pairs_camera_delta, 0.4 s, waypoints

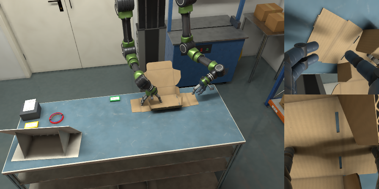R 73 60 1728, 3 73 69, -99 11 -7, 126, tips 0 -74 146, 12 76 146, -12 76 146. L 410 -14 1700, -44 69 58, -75 7 -65, 44, tips 0 31 146, 12 -30 147, -12 -29 147. Base. Camera 2055, -3 -72 -69

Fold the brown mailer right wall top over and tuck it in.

R: position x=+0 y=+6 z=+9 rotation rx=+0.5 ry=-0.7 rz=-0.3 grip=-7 thumb thumb_x=+0 thumb_y=+4 thumb_z=+2 index index_x=+0 index_y=-6 index_z=+3 middle middle_x=+0 middle_y=-6 middle_z=+3 | L: position x=+6 y=+24 z=+33 rotation rx=-7.1 ry=+11.7 rz=+9.2 grip=+1 thumb thumb_x=+0 thumb_y=+0 thumb_z=+0 index index_x=+0 index_y=+0 index_z=+0 middle middle_x=+0 middle_y=+0 middle_z=+0
